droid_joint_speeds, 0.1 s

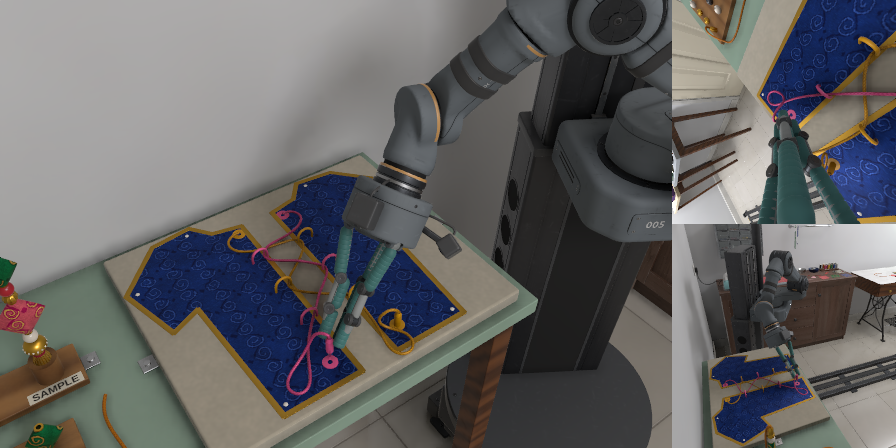R joints -21 124 46 94 54 47 -99, 271 -464 43, 52 -41 -75, -83 -44 -33, 12. Torso joints 653. Base. Camera 801 -478 715, -74 2 -67, 5 100 -2

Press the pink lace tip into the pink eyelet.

[0.00, 0.00, 0.00, 0.00, 0.00, 0.00, 0.00, 0.95, 0.000, 0.000, 0.000, 0.00]
